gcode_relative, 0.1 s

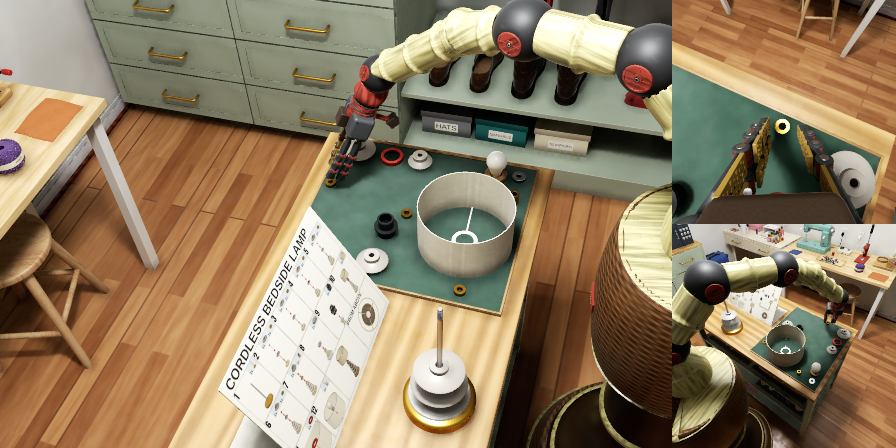R 797 -303 66, 40 15 -90, 34 -94 -1, 38. Base. Camera 385 994 1383, 21 -63 -75, -97 -21 -9

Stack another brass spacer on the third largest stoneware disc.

G91 G1 X0.3 Y0.8 Z-0.1
